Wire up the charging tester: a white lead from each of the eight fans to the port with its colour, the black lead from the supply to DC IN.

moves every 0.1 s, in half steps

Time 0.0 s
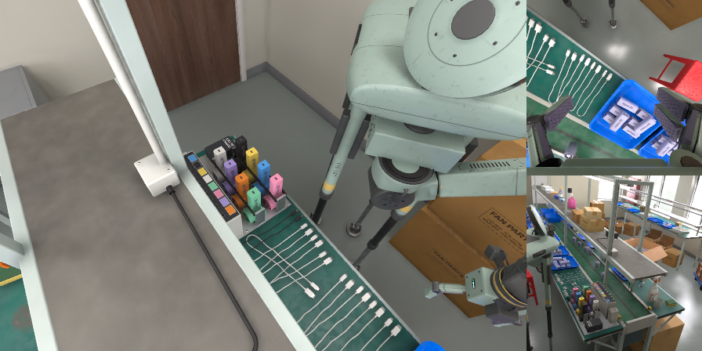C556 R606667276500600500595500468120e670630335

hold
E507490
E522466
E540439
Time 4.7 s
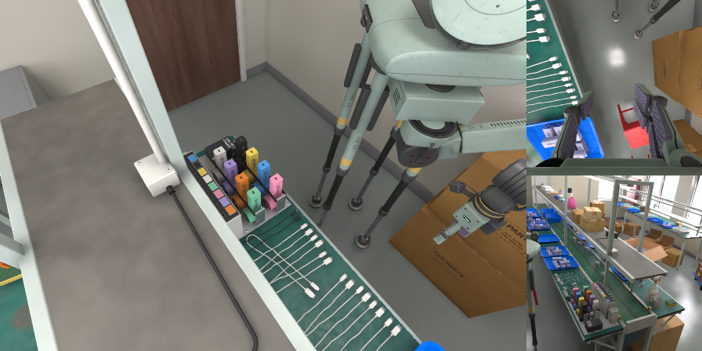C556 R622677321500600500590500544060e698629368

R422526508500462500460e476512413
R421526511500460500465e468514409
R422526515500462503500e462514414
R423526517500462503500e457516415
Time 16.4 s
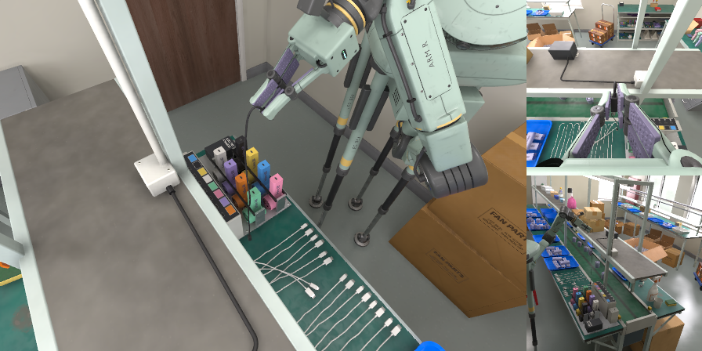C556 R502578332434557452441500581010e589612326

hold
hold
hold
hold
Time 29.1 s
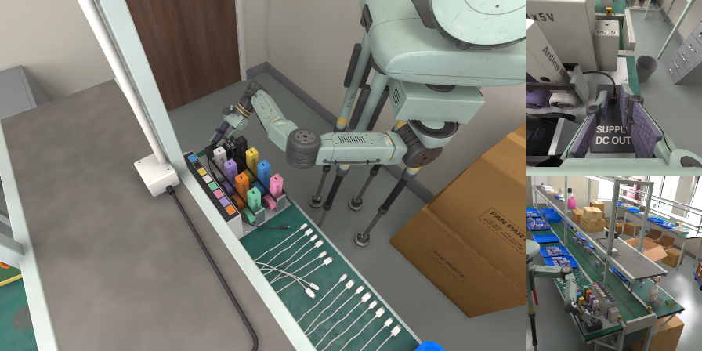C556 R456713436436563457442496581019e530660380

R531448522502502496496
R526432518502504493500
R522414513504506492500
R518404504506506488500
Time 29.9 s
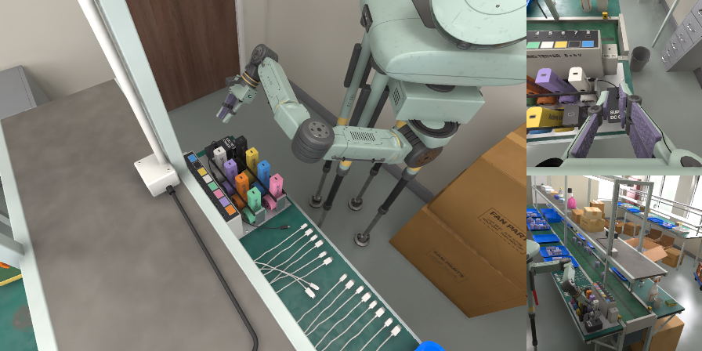C556 R467680436442575468448497586015e534644372

R551452428507510485500
R557474416507508485500e541480403
R559488412507508485500e553474399
R563498407507508482500e558490396
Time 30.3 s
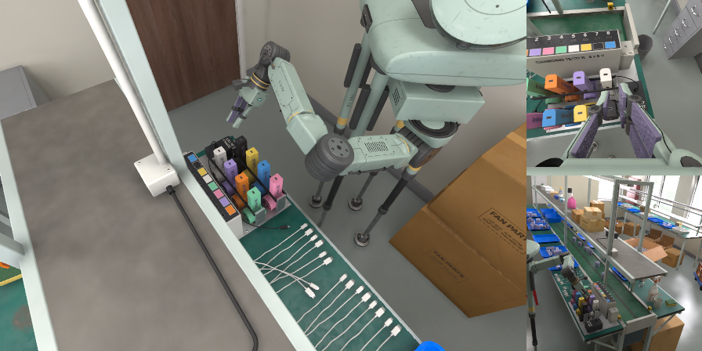C556 R478672420448582476455498589015e542639352

R563504407507508482500
R563508407507508482500
R564508404507508482500e577498406
R564508404506508481500e584496411
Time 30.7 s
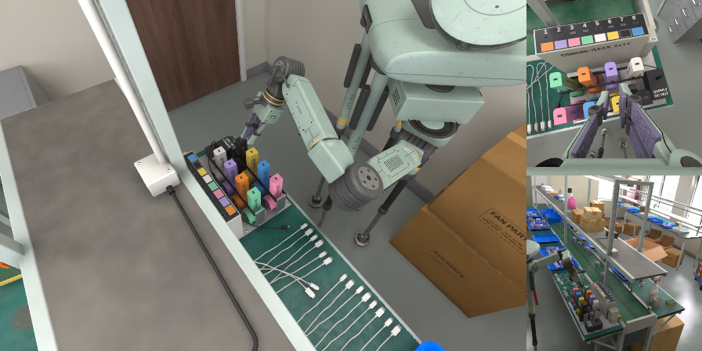C556 R491673401456588483460498592015e556640332

R563508407504510482500
R563510407506510481500e587512426
R561512408506508481500e596500435
R562514405504508482500e596514437
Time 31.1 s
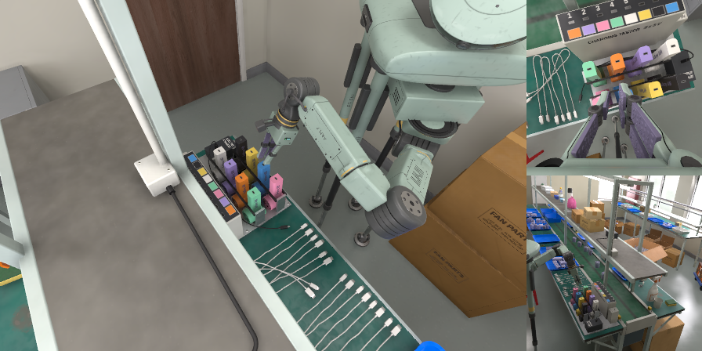C556 R505675381467594489466499594015e575641316

R561520411504508482500e592512450
R558534413504508482500e594512456
R554548421504508482500e580526464
R545566433504510482500e558548470
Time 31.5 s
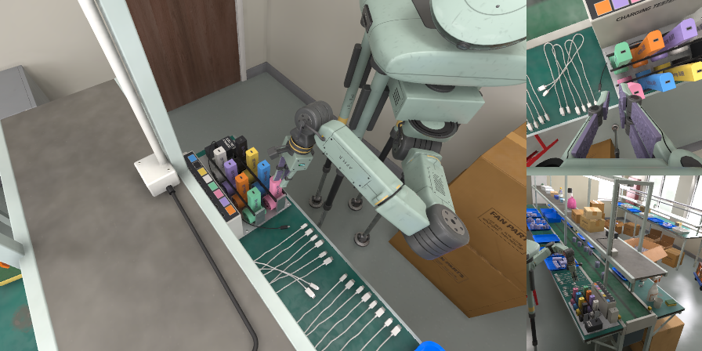C556 R517681364477597494472499596015e593645306

R536584444504510482500
R526596461503508480500
R519602471501508482500
R511608482503508483500
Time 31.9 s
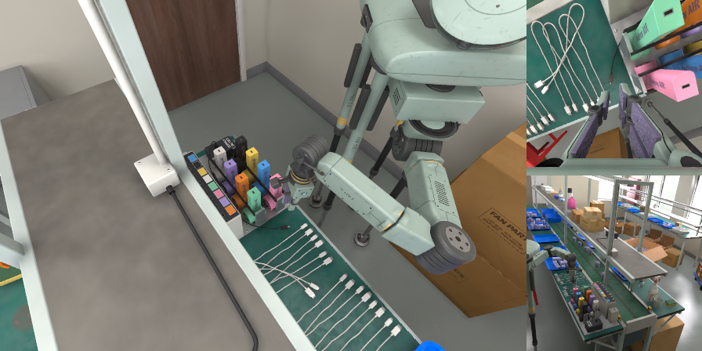C556 R523700355490599498479500598015e600656302

R506604488502508486500
R504598492501506487500
R502582496500506490500e490544500
R502550499
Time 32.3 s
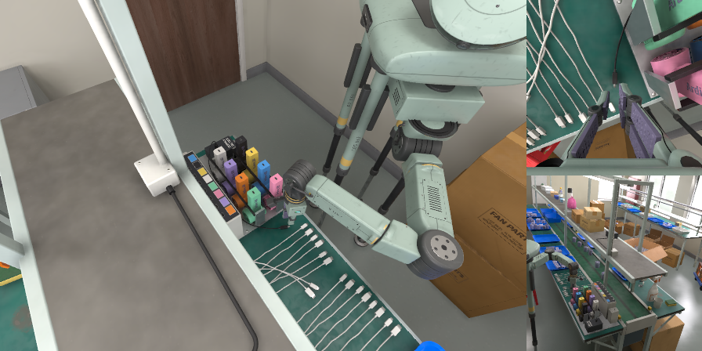C556 R524720353499600500484500599015e599665302

R500520500
hold
hold
hold
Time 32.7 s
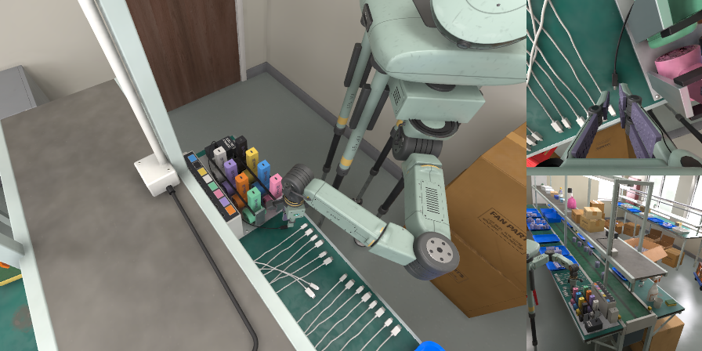C556 R524723353500600500484500599015e598667302

R480516497
R464532494
R462540496
R473534497
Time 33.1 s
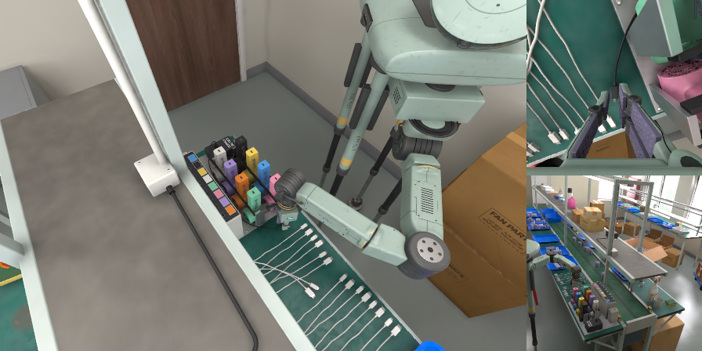C556 R518728352500600500484500599015e594669303

R486528498
R494524499
R497518500
R500512500
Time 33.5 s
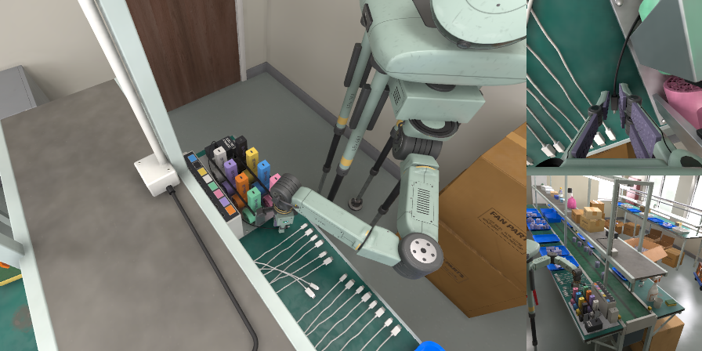C556 R516733352500600500484500599015e593672304

hold
hold
hold
R500500500500500500485
hold
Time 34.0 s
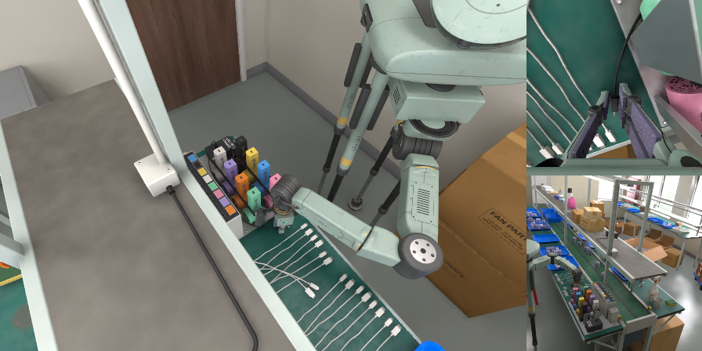C556 R516734352500600500484500599015e593672304

hold
hold
hold
hold
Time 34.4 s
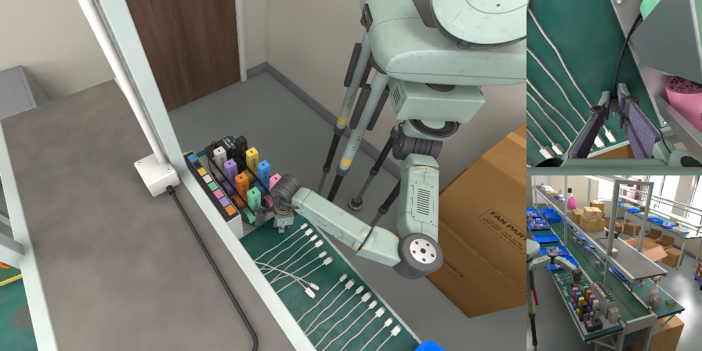C556 R516734352500600500484500599010e593672304

hold
hold
hold
hold
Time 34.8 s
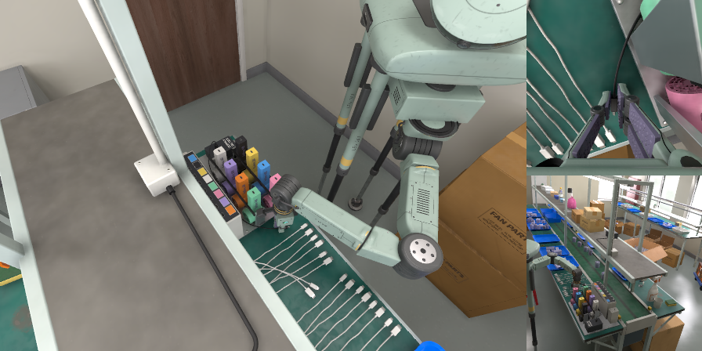C556 R516734352500600500484500599010e593672304

R496452498500498503500
R494406495499496506500
R489380491499494508500
R487388489499494508500
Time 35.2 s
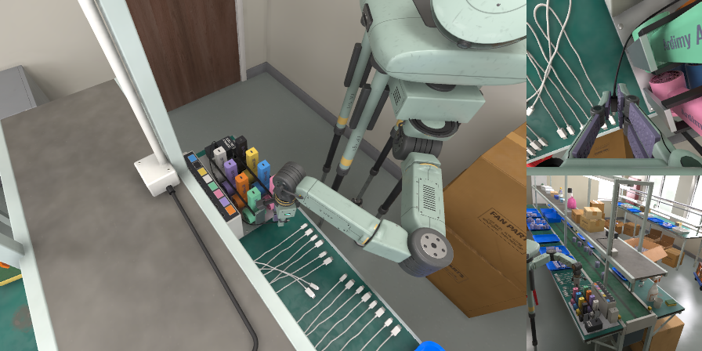C556 R514715350495600499481500598010e594664303

R479386485498492511500e504450502
R477388485497492512500e501454504
R471388487498492514500
R461394491497492512500
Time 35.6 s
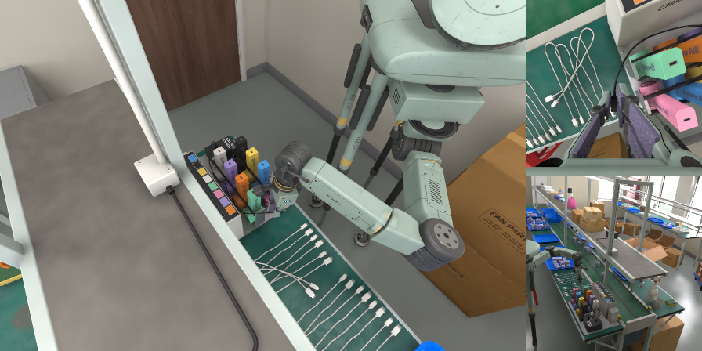C556 R509692347486599497476500597010e594654304

R447404502497492512500
R435422513495492514500
R420444526496492515500
R411468541495492514500
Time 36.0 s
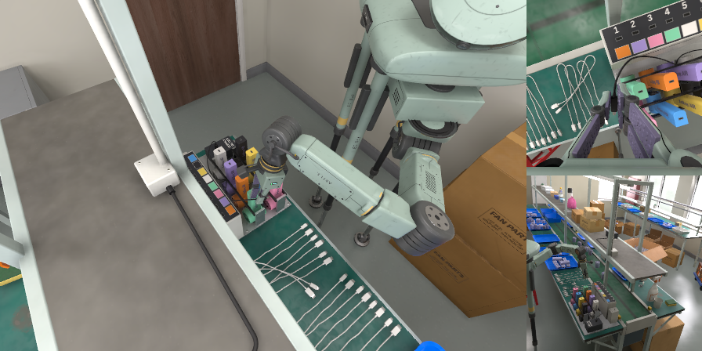C556 R495677351478597493470500595010e585644310

R407490556495492514500
R408502567495492516500e423492547
R418508577495492516500e425498550
R422508587496492515500
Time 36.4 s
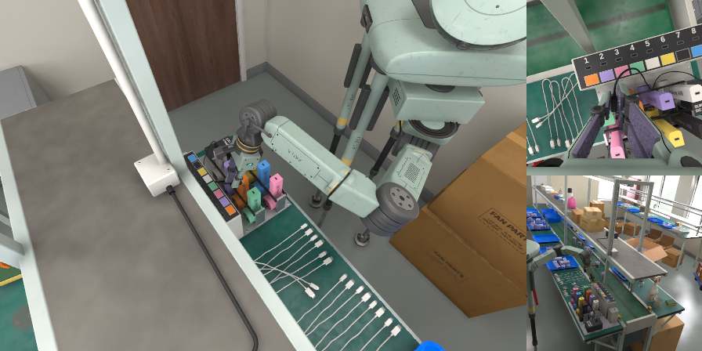C556 R477677365469594488465500594010e569641320

R430508594495492514500
R433506598495492514500
R438506598493492515500
R439506599493492515500
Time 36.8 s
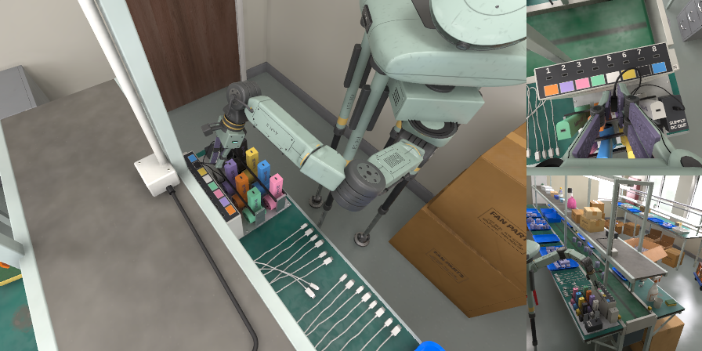C556 R463678385462591482459500591010e554639334

R438506602495492514500
R437506600495492514500
R436508599493492515500
R435510597493492515500
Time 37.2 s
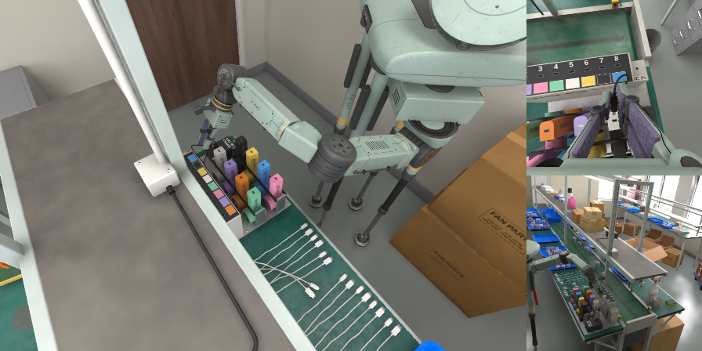C556 R450679405455586476453500589010e542638353

R434516596493494515500
R429522589492494513500
R422530577492492513500
R416536561492492513500
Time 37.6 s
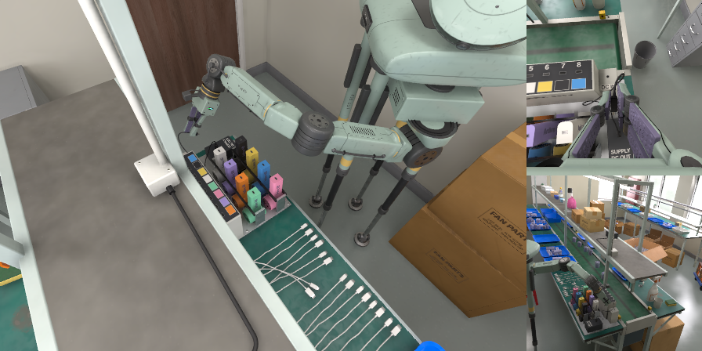C556 R435684423450581469448500586010e533642378

R410538533493492515500
R411536503493494515500
R418530469492494513500
R425526446491494511500
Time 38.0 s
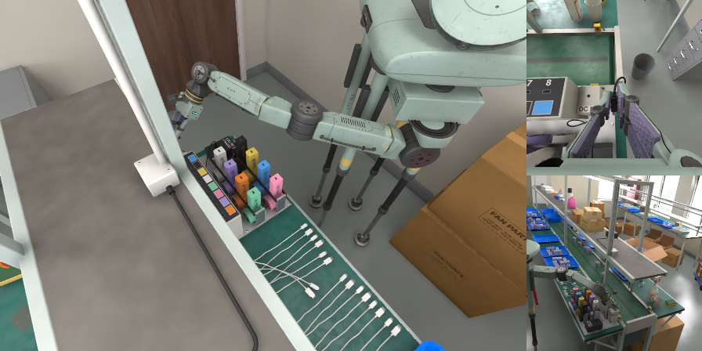C556 R418690422446575463444500583010e531651400

R441524427493494510500
R457528415494496509500
R483530409495498506500
R506534416
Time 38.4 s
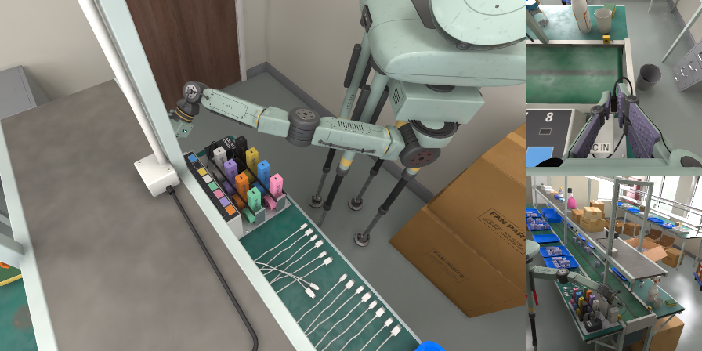C556 R411696405443571458442500581010e530656398

R517522445
R511510475
hold
hold
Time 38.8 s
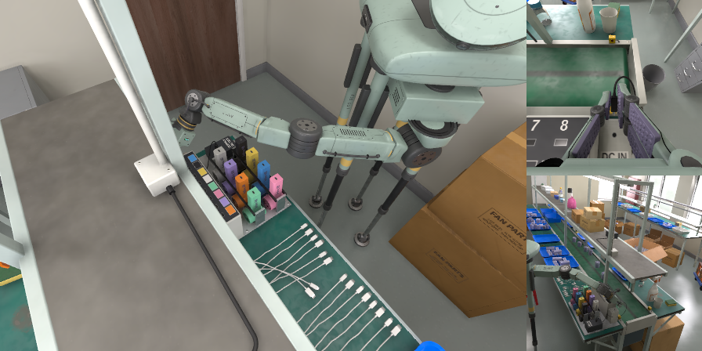C556 R413697400443571459442500581010e530655385

R501502502
hold
R500504500
R500516500
R502524503
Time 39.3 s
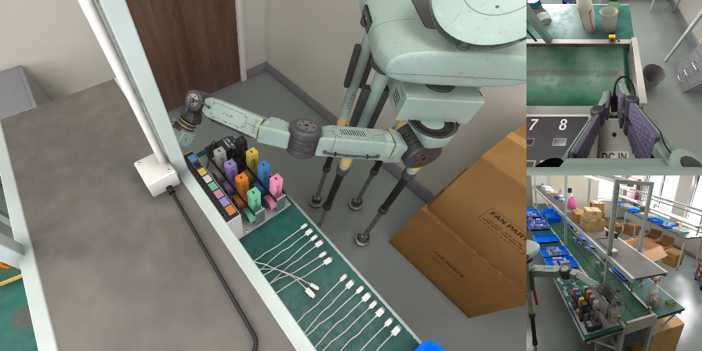C556 R413699400443571459442500581010e530656386

R509514506
R514498509
R514488509
R519490516502500499500
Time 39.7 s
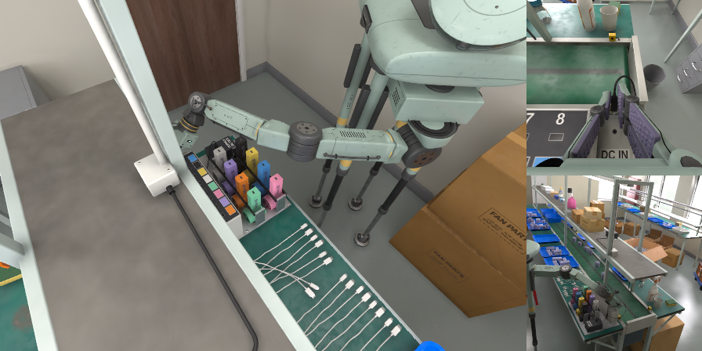C556 R415700401442570458442500581010e530655383

R523490518
R524492519
R520486517
R519480516500500497500
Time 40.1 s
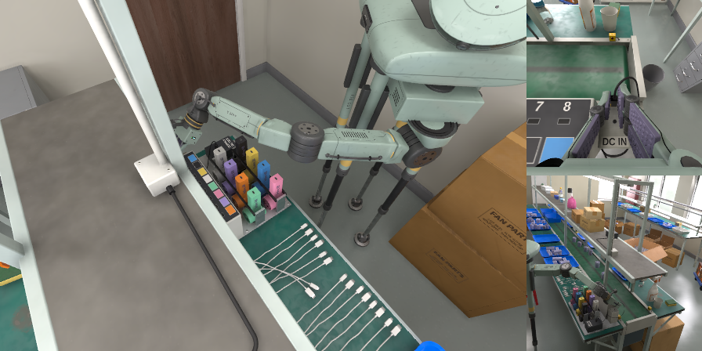C556 R418698403442570458442500581010e530653380

R521478519
R521486515
R519500513498500501500
R517504513
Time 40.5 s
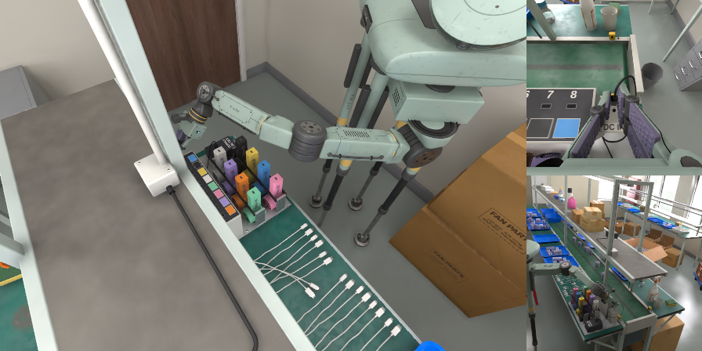C556 R422695407442570458442500581010e531651379

hold
R503502500
hold
hold
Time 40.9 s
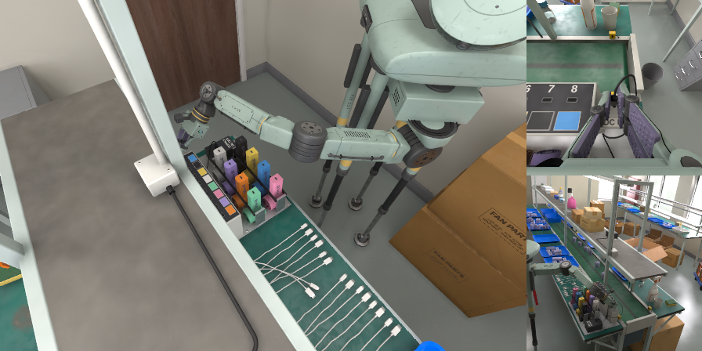C556 R424696407442569458442500581010e531650378

hold
R501504502500500507500
R502508503501500512500
R504510502
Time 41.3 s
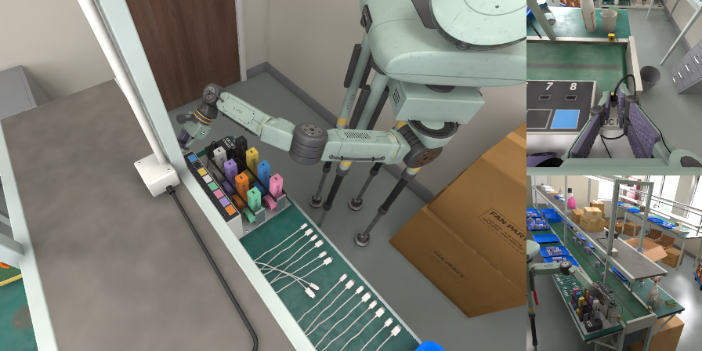C556 R424697408438566458442497581010e532650376

R501510502
R500510500
R500510500
hold
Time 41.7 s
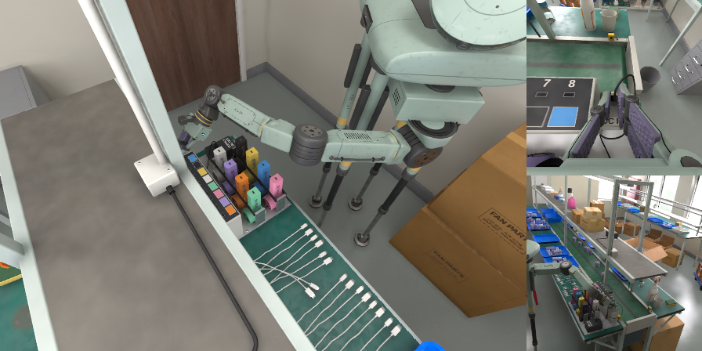C556 R424698408438566458442497581010e531651376

hold
hold
R500512500
R500518500
R498524501
